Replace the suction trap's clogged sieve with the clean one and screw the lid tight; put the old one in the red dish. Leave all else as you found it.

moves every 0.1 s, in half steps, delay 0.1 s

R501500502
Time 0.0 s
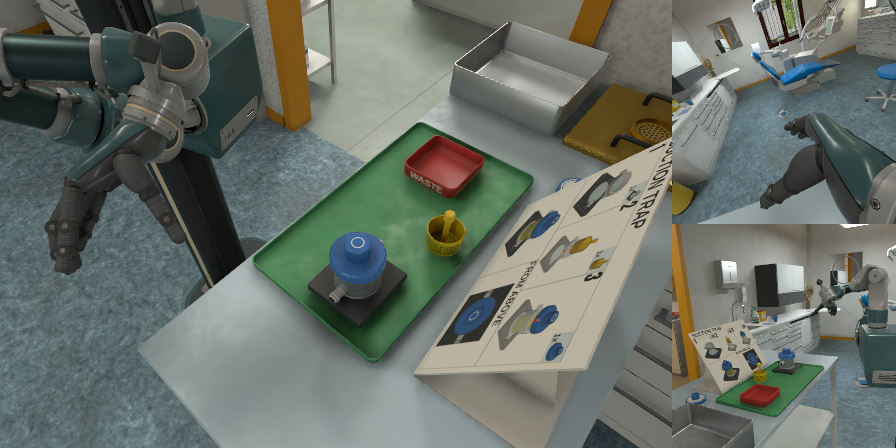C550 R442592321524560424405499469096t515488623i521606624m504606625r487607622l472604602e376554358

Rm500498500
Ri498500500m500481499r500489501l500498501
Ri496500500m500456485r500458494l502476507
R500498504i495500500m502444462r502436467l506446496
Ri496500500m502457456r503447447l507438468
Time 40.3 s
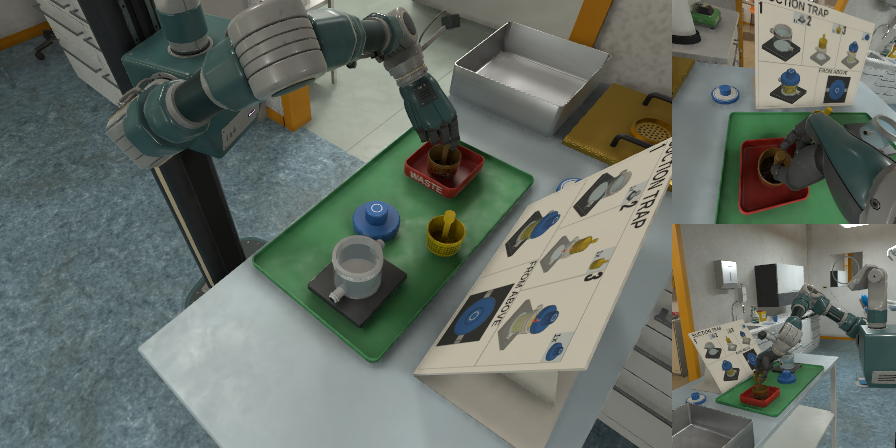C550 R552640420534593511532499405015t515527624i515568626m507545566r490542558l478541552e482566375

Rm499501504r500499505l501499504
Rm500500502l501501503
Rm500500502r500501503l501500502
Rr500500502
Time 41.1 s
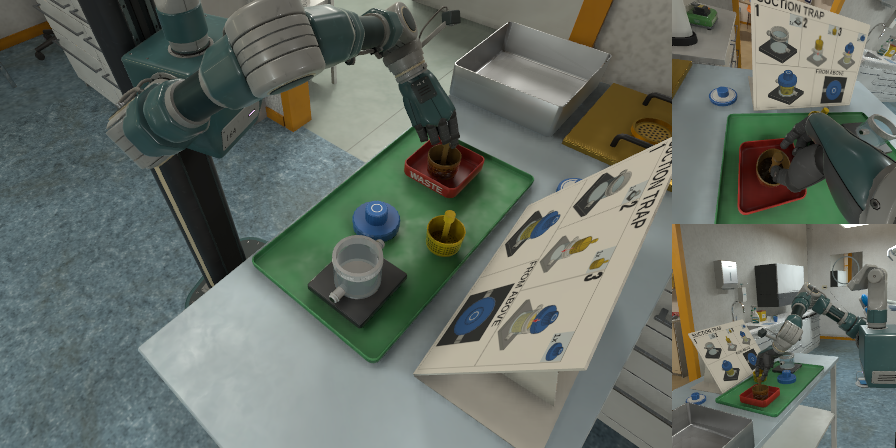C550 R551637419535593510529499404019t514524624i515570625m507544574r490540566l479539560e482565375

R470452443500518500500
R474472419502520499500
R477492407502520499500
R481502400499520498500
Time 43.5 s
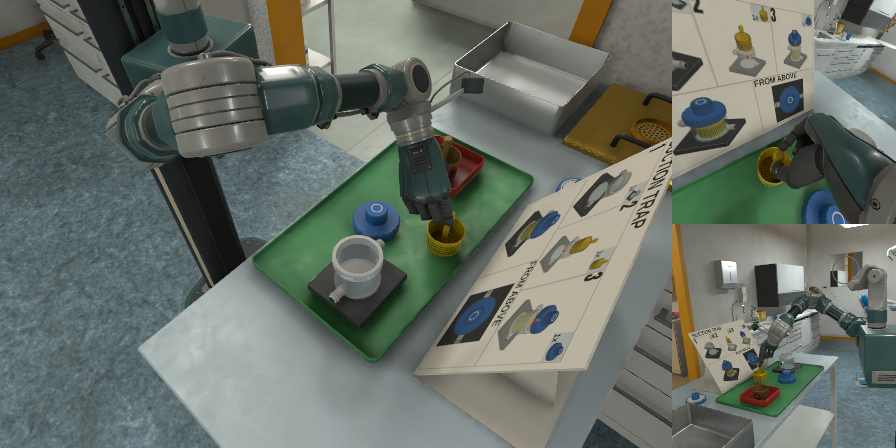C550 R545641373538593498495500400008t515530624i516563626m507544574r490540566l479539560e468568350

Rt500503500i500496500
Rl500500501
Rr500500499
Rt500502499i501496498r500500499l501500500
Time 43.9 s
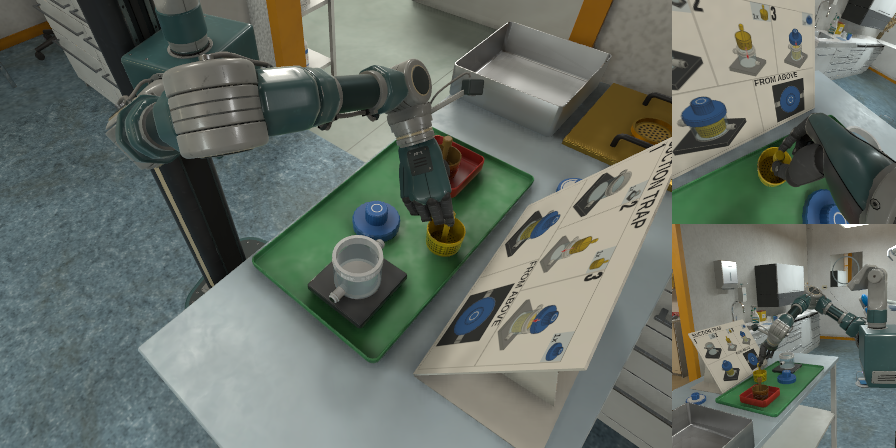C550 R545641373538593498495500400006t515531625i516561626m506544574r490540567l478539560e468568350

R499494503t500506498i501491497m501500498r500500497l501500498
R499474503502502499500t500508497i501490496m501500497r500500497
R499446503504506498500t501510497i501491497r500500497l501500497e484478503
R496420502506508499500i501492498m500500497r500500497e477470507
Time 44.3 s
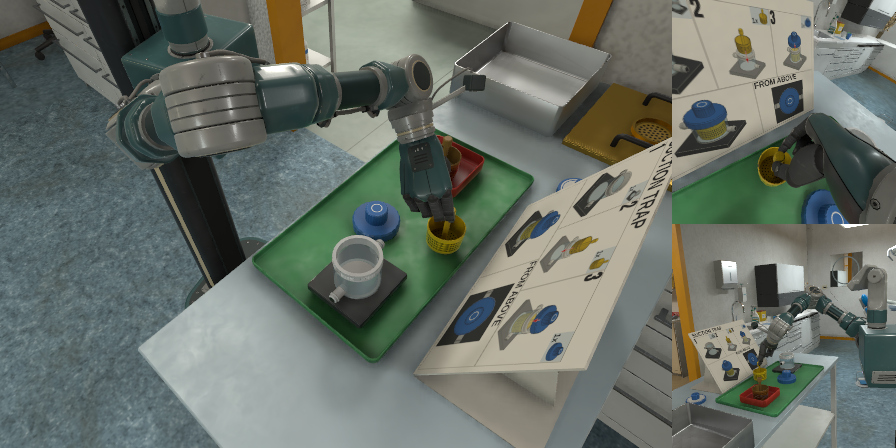C550 R545638373538593499494501400006t515531624i516559625m507544572r490540564l479539558e467567350

R491408500508510498500t501509498m500500497r500500497l501500497e470470503
R472412487510514497500m500500497r500500497e457474490
R450426471511516499500e443478474
R429452459511514499500m500500497r500501497l500500498e429490459
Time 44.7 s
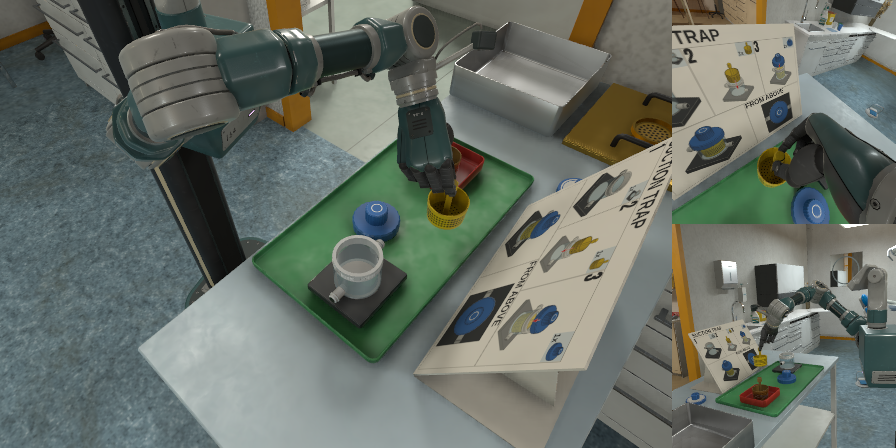C550 R541620371539592501485507401005t515532624i516560626m507544569r490540561l479539555e460561350

R417476453510512497500e420500450
R411494450508512498500
R412502452508512498500m500500497r500501498l500501498
R416504456507512501500
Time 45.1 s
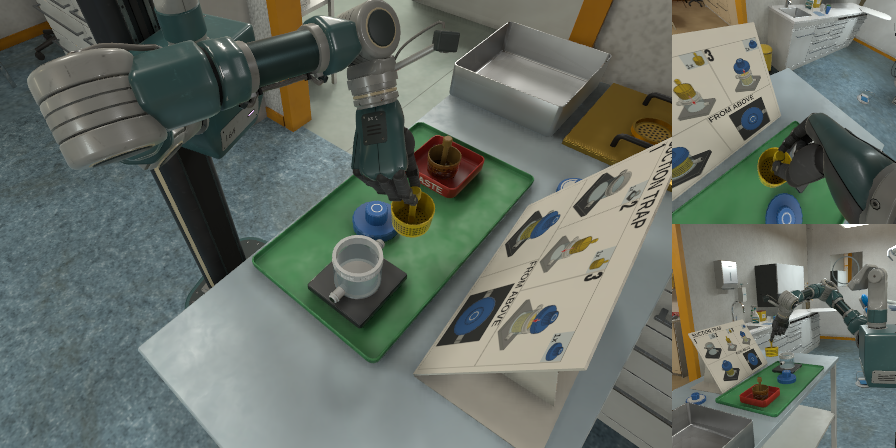C550 R524615360541591504476515404005t515532624i516560626m507544566r490541558l479539553e444560340

R424502459507510501500
R437502466504508500500m500501498r499501499l500501499
R446504471504508500500
R459502480503506501500e455516484
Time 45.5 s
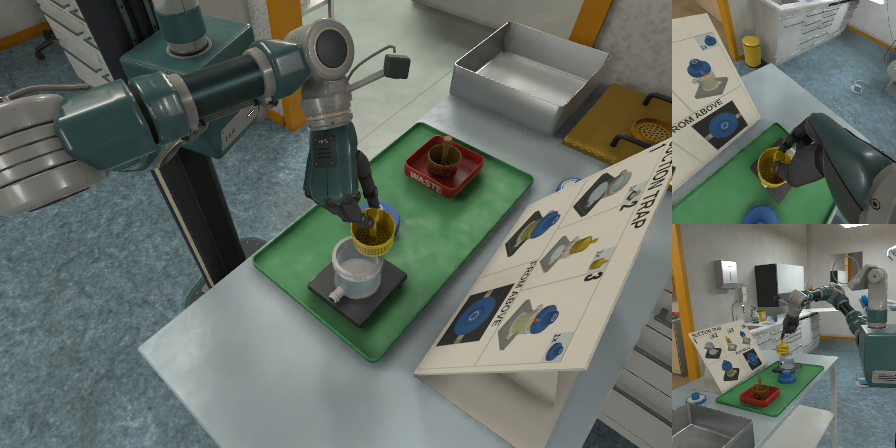C550 R509616352542591505470519407006t515532624i516560626m507545563r490542557l478541551e428566332

R471500485503504501500r500502499l500501500
R484500494
R493500499
hold
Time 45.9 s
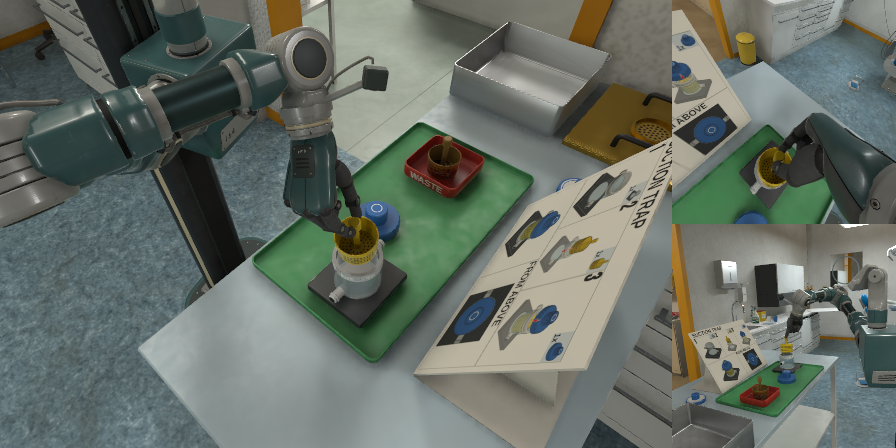C550 R504616349542591506467521408006t515532624i516560626m507545563r490543556l478542551e421568329

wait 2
R499502503
R501506502
R500510500
R498510501
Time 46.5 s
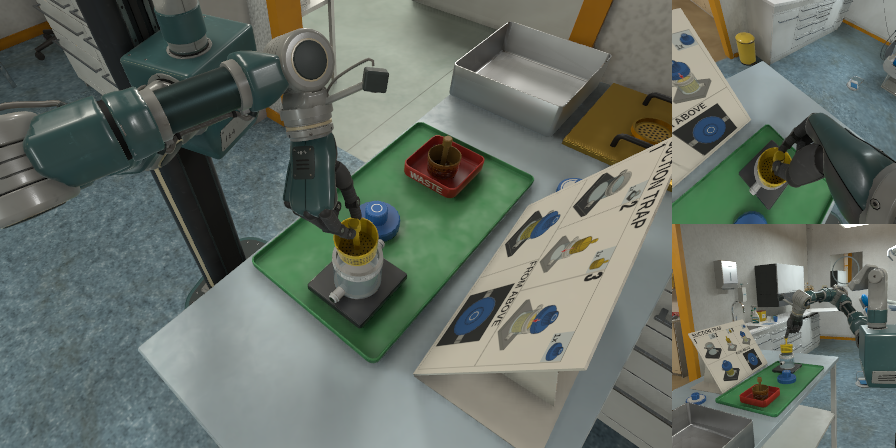C550 R504617349542591506467521408006t515532624i516560626m507545563r490543556l478542551e421569329

R499510503
R498508501
R498506496
R497502495
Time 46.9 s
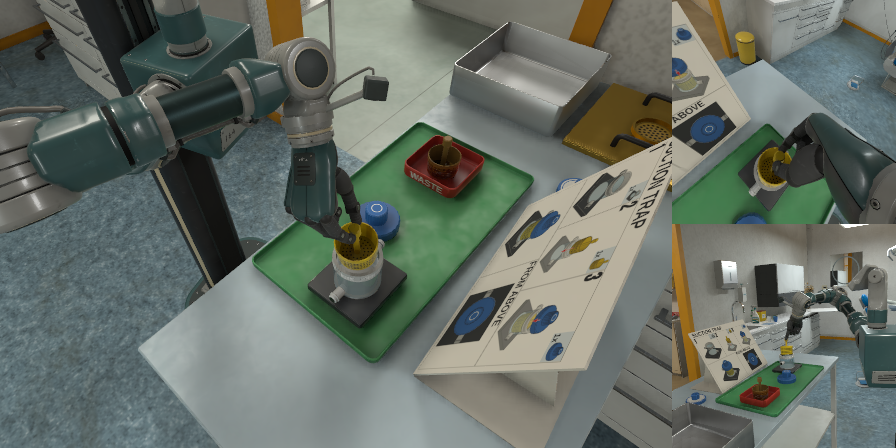C550 R504619348542591506467521408006t515532624i516560626m507545563r490543556l478542551e421570328

R495502494
R496502495
R498504501496500500500
R501508506494500501500
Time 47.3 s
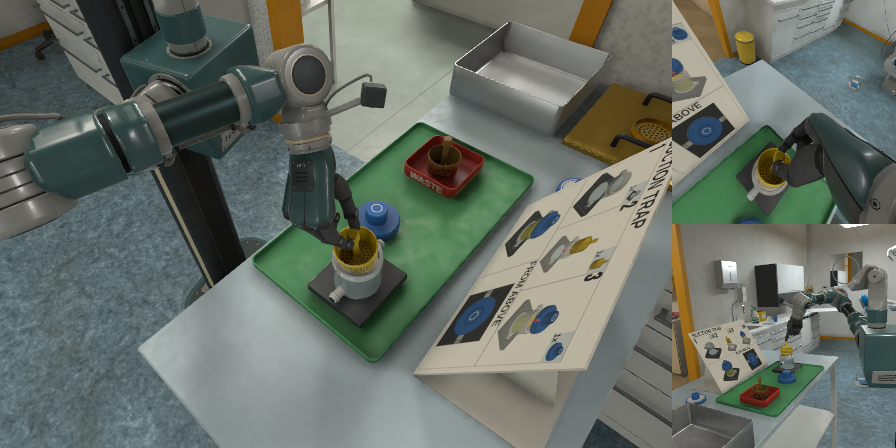C550 R503620346542591506467521408006t515532624i516560626m507545563r490543556l478542551e420571328

R503510510492500502500
R501508511491500504500
R501506511491500504500
hold
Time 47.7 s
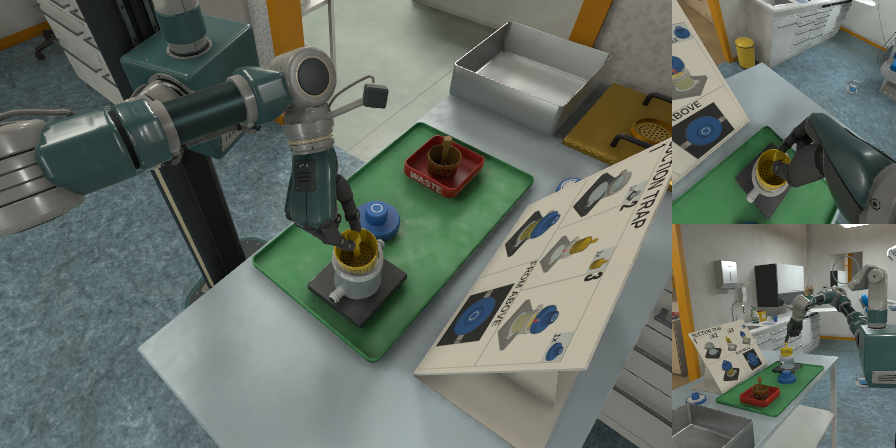C550 R504622347540592501467516407006t515532624i516560626m507545563r490543556l478542551e422570329

hold
hold
R503508510494500501500
R504520518487500504500
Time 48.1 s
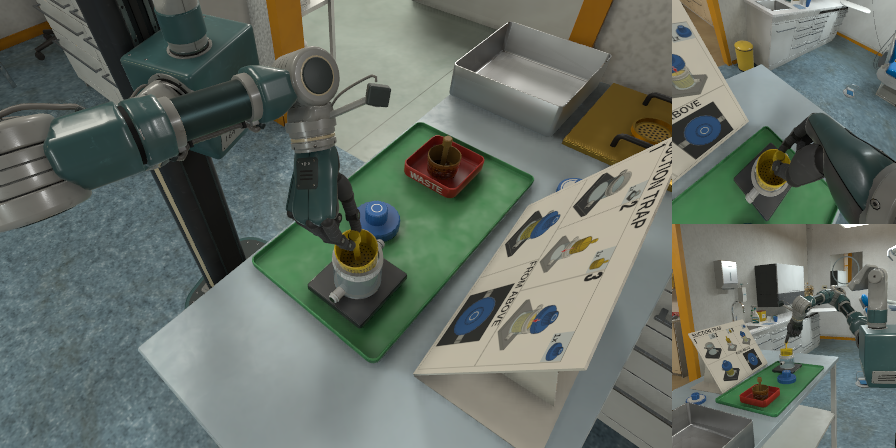C550 R504623348539592499467513407006t515532624i516560626m507545563r490543556l478542551e424569329

R506530522483500506500
R504534518485502505500e539486517
R503536512490502503500e532492511
R500534509495500503500
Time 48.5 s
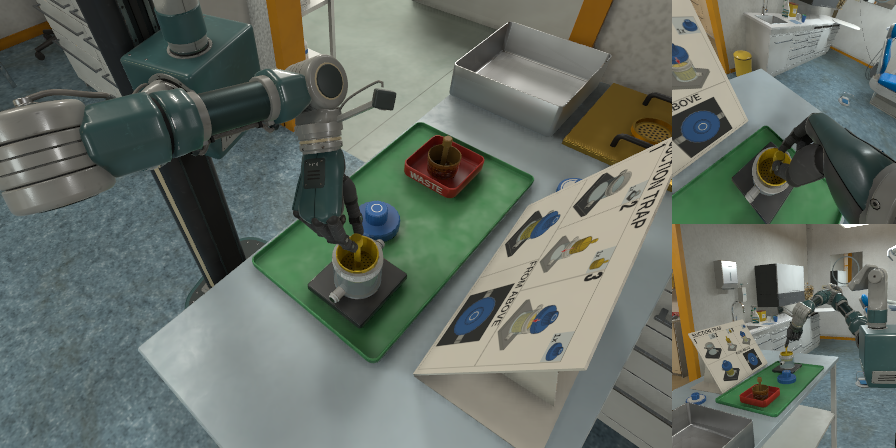C550 R505628351536593490466503406006t515532624i516560626m507545563r490543556l478542551e432566332

R500528504
R499522503498500501500
R499512503
R499506503t501506498i501493498
